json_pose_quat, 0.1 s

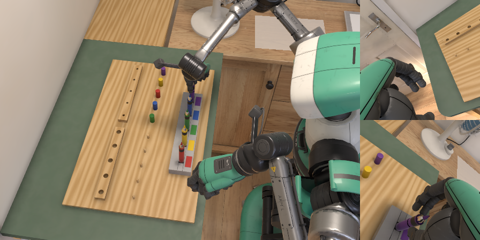R 489 -199 117, 0 0 -100, -3 -100 0, 25, tips 15 27 125, 24 67 125, 6 67 126, -10 40 66, -21 39 59. L 381 249 279, -1 -1 -100, -99 -15 1, 42, tips 15 -18 124, 23 -75 125, 6 -75 125, -10 -40 66, -21 -39 59. Base. Camera 387 698 1121, 9 -59 -80, -99 -15 0
{"right": {"position": [0.489, -0.199, 0.117], "rotation": [0.001, -1.000, 0.013, -0.002], "gripper": 0.025, "thumb": [0.015, 0.027, 0.125], "index": [0.024, 0.067, 0.125], "middle": [0.006, 0.067, 0.126], "ring": [-0.010, 0.040, 0.066], "little": [-0.021, 0.039, 0.059]}, "left": {"position": [0.381, 0.249, 0.279], "rotation": [0.006, 0.757, -0.653, 0.002], "gripper": 0.042, "thumb": [0.015, -0.018, 0.124], "index": [0.023, -0.075, 0.125], "middle": [0.006, -0.075, 0.125], "ring": [-0.010, -0.040, 0.066], "little": [-0.021, -0.039, 0.059]}, "base": [0.000, 0.000, 0.000]}

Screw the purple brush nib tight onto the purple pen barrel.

{"right": {"position": [0.488, -0.199, 0.117], "rotation": [0.002, -0.971, -0.238, -0.001], "thumb": [0.015, 0.026, 0.125]}, "left": {"position": [0.381, 0.248, 0.279], "thumb": [0.015, -0.017, 0.124], "little": [-0.021, -0.040, 0.059]}}
